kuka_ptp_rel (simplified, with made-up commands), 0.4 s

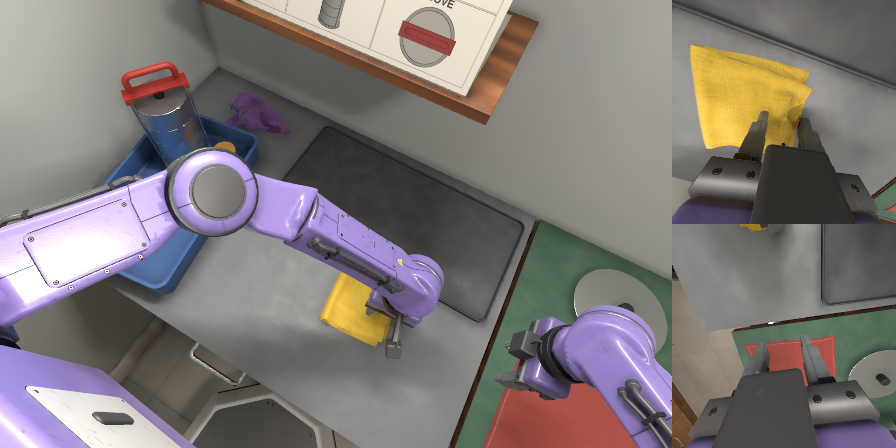R joints 98 67 63 111 -67 -80 -30, 455 -288 152, -1 8 -100, 100 9 0, 46. L joints 84 -15 48 60 -55 -68 100, 453 -79 15, -1 9 -100, 17 -98 -9, 44. Torso joints 831. Base. Camera 219 -79 798, 40 22 -89, 55 -84 4

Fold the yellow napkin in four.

L: PTP_REL {A1 0.19, A2 0.67, A3 -0.40, A4 0.98, A5 -0.36, A6 0.74, A7 -0.08}
L: GRIP(31.3)
